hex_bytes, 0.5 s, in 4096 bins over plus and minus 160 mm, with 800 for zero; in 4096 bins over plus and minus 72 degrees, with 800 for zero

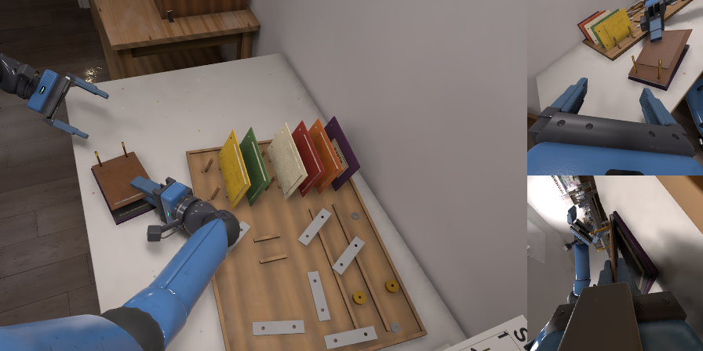R -191 712 458, -83 20 53, 11 98 -19, 11. L -324 676 625, 91 37 -18, -36 50 -79, 94. Base. Camera 758, 9 81 58, 99 -11 0

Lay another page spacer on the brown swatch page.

795836721800800800BFC800800800800800800000800800800
